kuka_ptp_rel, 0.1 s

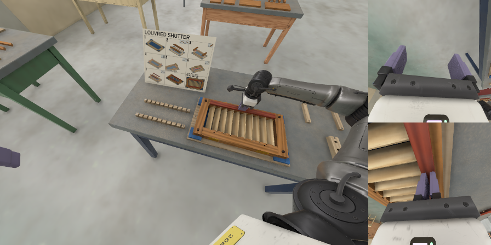R joints 50 89 -64 110 -95 77 -19, 381 -523 57, 0 0 -100, 65 -76 0, 6. L joints 117 56 -103 102 107 -97 45, 501 322 289, 0 0 -100, 0 -100 0, 94. Torso joints 308. Base. Head -33 60. Camera 216 -37 589, 42 -27 -86, -55 -84 0

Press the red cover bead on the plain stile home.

R: PTP_REL {A1 0.32, A2 0.25, A3 0.41, A4 0.17, A5 0.36, A6 0.65, A7 -0.12}
R: GRIP(8.1)
L: PTP_REL {A1 -0.02, A2 -0.03, A3 0.01, A4 0.03, A5 0.02, A6 0.05, A7 0.06}
